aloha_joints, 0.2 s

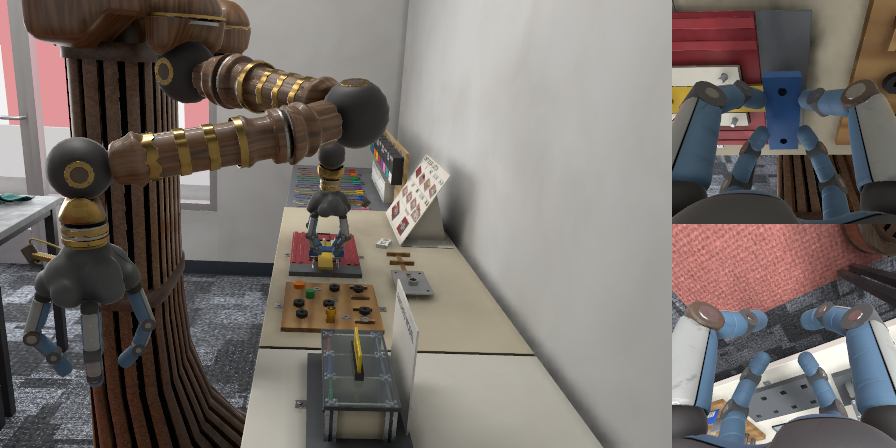R joints 37 87 103 122 100 81 0, 48 -721 198, 0 0 -100, 94 34 0, 60, tips 0 -40 179, 40 0 179, 0 40 179, -40 0 179. L joints 50 77 -121 136 -122 79 47, 405 146 84, 0 0 -100, 70 -71 0, 52, tips 0 35 177, 37 -3 177, 2 -36 177, -35 2 177. Torso joints 463. Base. Camera 349 -1459 644, 5 96 -29, 100 -3 5
[0.872, 1.346, -2.120, 2.369, -2.132, 1.375, 0.827, 0.27, 0.000, 0.035, 0.177, 0.037, -0.003, 0.177, 0.002, -0.036, 0.177, -0.035, 0.002, 0.177, 0.648, 1.512, 1.798, 2.124, 1.744, 1.414, -0.002, 0.31, 0.000, -0.040, 0.179, 0.040, 0.000, 0.179, 0.000, 0.040, 0.179, -0.040, 0.000, 0.179, 0.463, 0.000, 0.000, 0.000]

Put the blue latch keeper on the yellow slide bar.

[0.872, 1.342, -2.127, 2.361, -2.139, 1.370, 0.824, 0.19, 0.001, 0.023, 0.172, 0.021, 0.011, 0.169, -0.010, -0.021, 0.170, -0.020, -0.010, 0.171, 0.648, 1.512, 1.798, 2.124, 1.744, 1.414, -0.002, 0.31, 0.000, -0.039, 0.179, 0.040, 0.000, 0.179, 0.000, 0.040, 0.179, -0.040, 0.000, 0.179, 0.463, 0.000, 0.000, 0.000]
